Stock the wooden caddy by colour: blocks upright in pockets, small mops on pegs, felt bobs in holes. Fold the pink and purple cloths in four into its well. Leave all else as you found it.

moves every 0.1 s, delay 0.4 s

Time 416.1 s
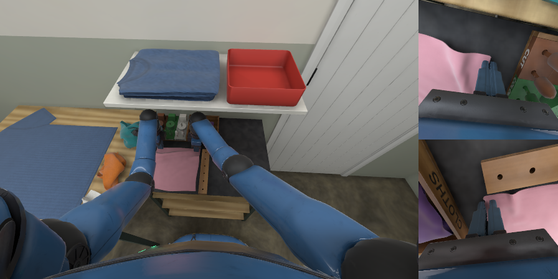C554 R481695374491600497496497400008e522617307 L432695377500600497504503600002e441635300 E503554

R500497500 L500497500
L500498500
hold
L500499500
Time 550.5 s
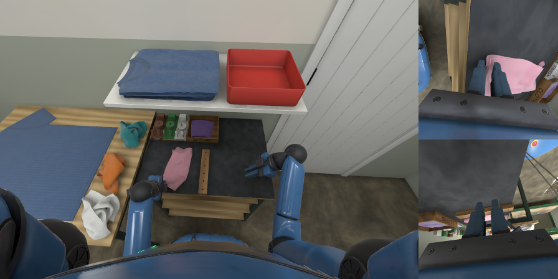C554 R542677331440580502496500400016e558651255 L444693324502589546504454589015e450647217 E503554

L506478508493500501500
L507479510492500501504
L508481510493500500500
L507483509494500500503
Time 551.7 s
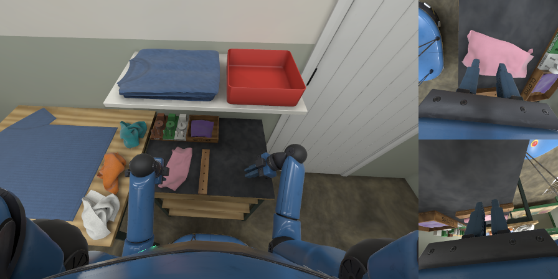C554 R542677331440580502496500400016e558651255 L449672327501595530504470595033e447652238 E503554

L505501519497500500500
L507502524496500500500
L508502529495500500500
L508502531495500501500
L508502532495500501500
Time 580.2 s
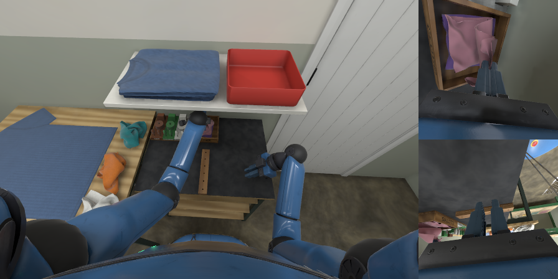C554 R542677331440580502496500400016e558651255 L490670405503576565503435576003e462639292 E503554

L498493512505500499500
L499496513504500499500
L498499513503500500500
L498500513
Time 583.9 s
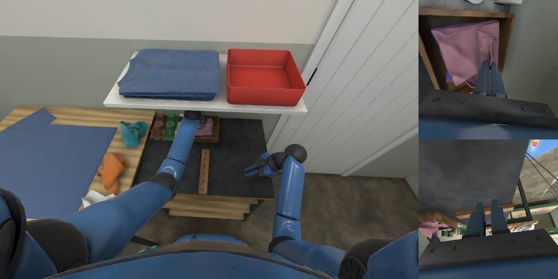C554 R542677331440580502496500400016e558651255 L487678409510582557514442580003e461635299 E503554

hold
hold
hold
hold
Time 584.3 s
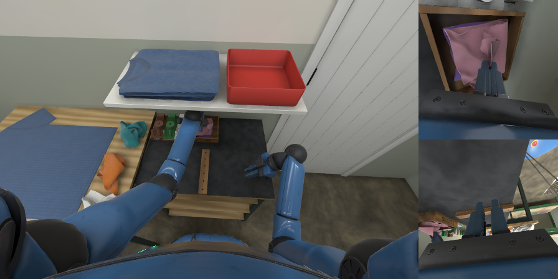C554 R542677331440580502496500400016e558651255 L488680406510584553515446583003e461635298 E503554

L500501499
L500502497499499500500
L501504495498497500500
L501505494498497501500
L501505494498497501500
L501505494498496500500
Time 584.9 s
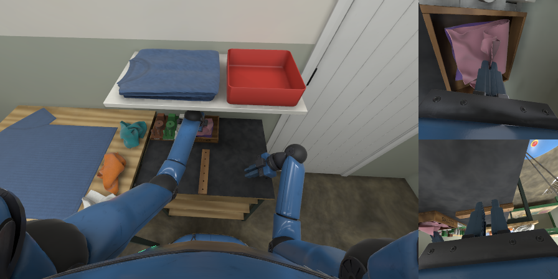C554 R542677331440580502496500400016e558651255 L488680406510584553515446583003e461635298 E503554

L500506493498496500500
L499506493498496500500
L497505495498496500500
L496505496499496501500
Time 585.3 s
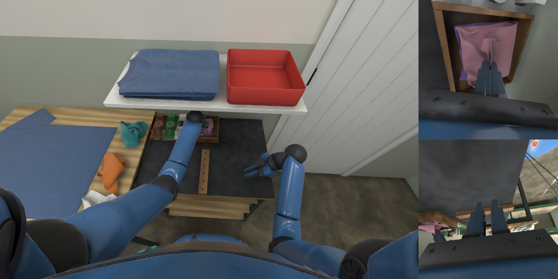C554 R542677331440580502496500400016e558651255 L488682404507586551511449585003e462636297 E503554

L496505496499495501500
L496505496499495500500
L496504497499496500500
L497503498
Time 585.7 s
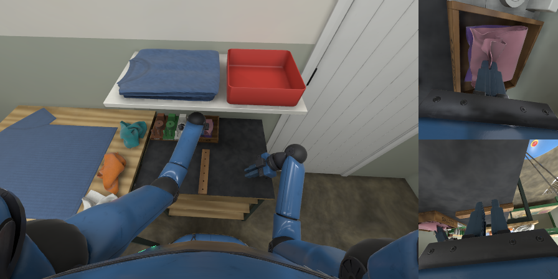C554 R542677331440580502496500400016e558651255 L487685401503587549506451587003e462637296 E503554

L498502498500499500500
L499501499
hold
hold
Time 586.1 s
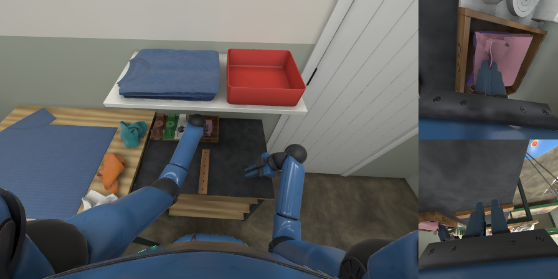C554 R542677331440580502496500400016e558651255 L486687400500588548501452588003e462637295 E503554

L500499500500500500515
L500499500500500500512
hold
hold
hold
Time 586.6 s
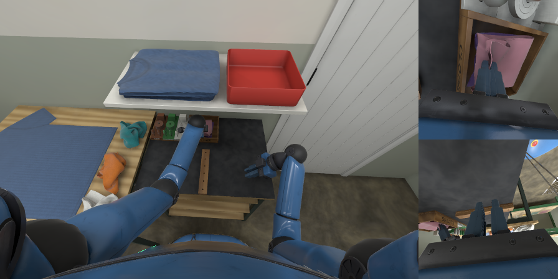C554 R542677331440580502496500400016e558651255 L486687399500588548500452588003e462637295 E503554

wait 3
L500498499
L500496497
L500494495
L500493494
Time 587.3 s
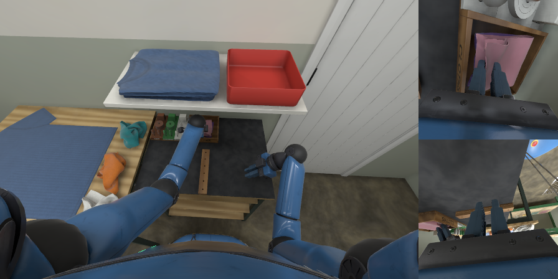C554 R542677331440580502496500400016e558651255 L486687399500588548500452588015e462637295 E503554

L500491494
L500489494
L499489495
L497489496500501500500
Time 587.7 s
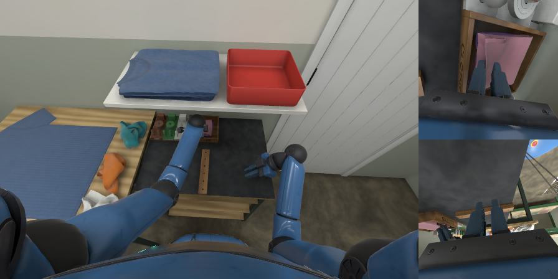C554 R542677331440580502496500400016e558651255 L486685398500588548500452588015e462638294 E503554

L496488498500502500500
L496488498
L496489499500501500500
L496491499500501500500
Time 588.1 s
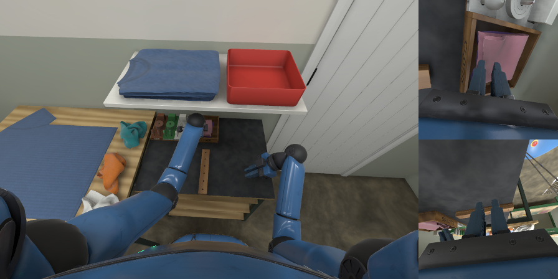C554 R542677331440580502496500400016e558651255 L485681396500588548501452588015e461639292 E503554

L497493500500501500500
L499494500
hold
L500499499500501500500
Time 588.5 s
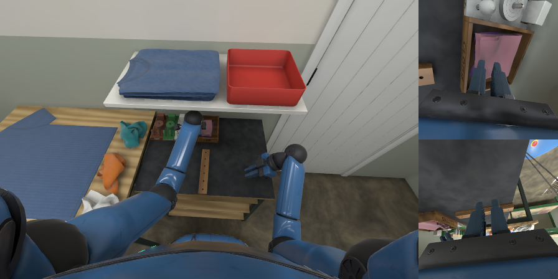C554 R542677331440580502496500400016e558651255 L484676395501588548502452588015e461640291 E503554

hold
hold
L499500504500500500497
L498501509501500500494
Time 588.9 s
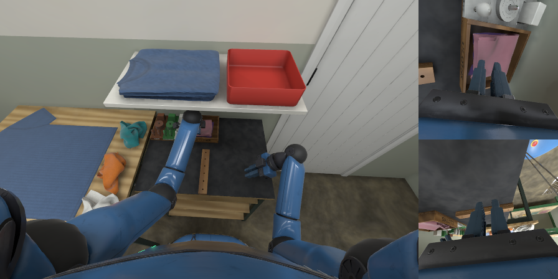C554 R542677331440580502496500400016e558651255 L483674395502588548504452588015e460640291 E503554

L496502514503500500500
L494503518504500500492
L494503521504500499500
L494503523504500499495
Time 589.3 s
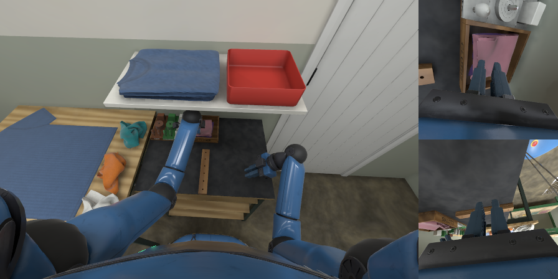C554 R542677331440580502496500400016e558651255 L483674396502588548504452587015e460639292 E503554

L494505523504500500500
L495506523504500500500
L496508522503500500500
L498509521
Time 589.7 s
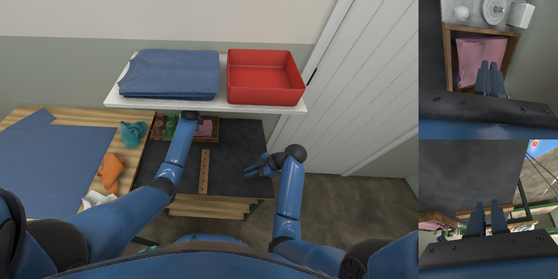C554 R542677331440580502496500400016e558651255 L480676404502585553503447585000e460637296 E503554

L499509519501500500500
L499509517
L499507513501500500500
L499505509
